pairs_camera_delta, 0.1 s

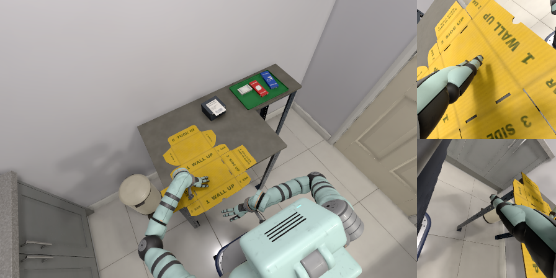R 161 369 1000, 21 52 83, -98 11 18, 26, tips 47 87 62, 23 121 81, 3 129 85. L -70 263 1060, -20 68 71, -74 37 -56, 26, tips 47 -87 62, 23 -121 80, 1 -131 83. Base. Camera 1852, -7 -52 -85

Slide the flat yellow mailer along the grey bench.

R: position x=-1 y=+3 z=+6 rotation rx=+0.0 ry=+0.2 rz=+0.4 grip=+1 index index_x=+0 index_y=-1 index_z=+1 | L: position x=+6 y=+19 z=-3 rotation rx=-2.5 ry=-0.8 rz=+1.5 grip=-16 thumb thumb_x=+0 thumb_y=+0 thumb_z=+1 index index_x=-1 index_y=+1 index_z=+1 middle middle_x=+13 middle_y=+17 middle_z=+15 | base forward=+0 left=+0 turn_left=+0.0
